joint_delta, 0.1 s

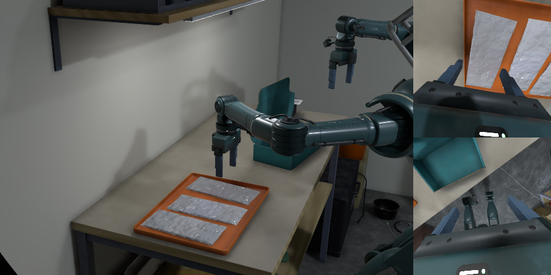R joints 125 32 -96 100 -59 98 -112, 402 -110 283, 0 0 -100, 0 -100 0, 110. L joints 92 66 -92 87 -89 90 -145, 478 420 84, -1 0 -100, -26 97 0, 84. Torso joints 332. Base. Camera -474 1485 738, 65 -67 -36, -71 -70 1

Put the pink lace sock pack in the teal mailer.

L497502499497497496496500
